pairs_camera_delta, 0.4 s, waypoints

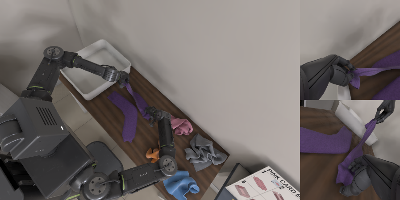R -9 110 1090, -13 44 89, -58 -76 30, 50, tips 12 8 104, 18 70 105, 3 70 105, -10 71 102, -23 72 92. L -169 -117 1024, -13 45 88, -62 66 -43, 0, tips 14 -42 100, 25 -46 104, 4 -47 104, -10 -42 102, -23 -44 92. Base. Camera 1828, 13 -45 -89

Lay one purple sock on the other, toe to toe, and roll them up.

R: position x=+0 y=+2 z=+2 rotation rx=-0.3 ry=+0.1 rz=-0.1 grip=-9 thumb thumb_x=+1 thumb_y=+8 thumb_z=+0 index index_x=-1 index_y=-3 index_z=+0 middle middle_x=+1 middle_y=-2 middle_z=+0 ring ring_x=+0 ring_y=-6 ring_z=+0 little little_x=+0 little_y=-6 little_z=+0 | L: position x=+0 y=+0 z=+0 thumb thumb_x=+3 thumb_y=-20 thumb_z=-13 index index_x=-9 index_y=+15 index_z=-8 middle middle_x=+0 middle_y=+8 middle_z=-4 little little_x=+0 little_y=-1 little_z=+0 | base forward=+0 left=+0 turn_left=+0.0
